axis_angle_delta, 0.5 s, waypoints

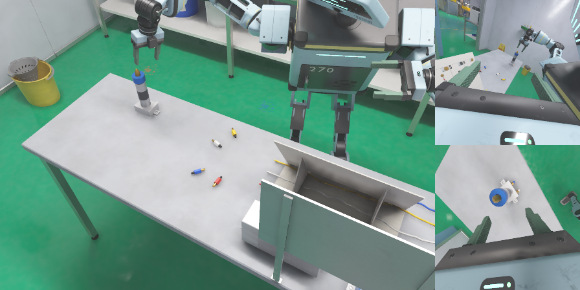R 230 -719 266, 3 -23 -97, -70 69 -18, 74. L 430 70 382, -1 -100 -7, -99 0 14, 110. Camera 1354 -200 1073, -66 -16 -74, -17 98 -6

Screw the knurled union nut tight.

right position: -0.5 3.4 1.5; rotation: -0.48 0.32 0.81 46.9
left position: 0.0 0.0 0.0
